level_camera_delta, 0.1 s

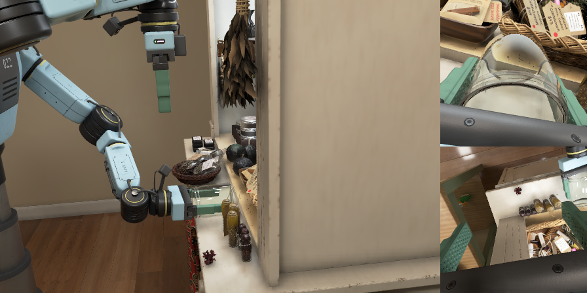R -108 147 754, 0 100 0, -12 0 99, 110. L -29 464 982, 97 9 24, 24 1 -97, 83. Camera 485, -1 31 95, 100 4 0

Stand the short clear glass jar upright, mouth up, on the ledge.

R500500500 L500489501497500511490
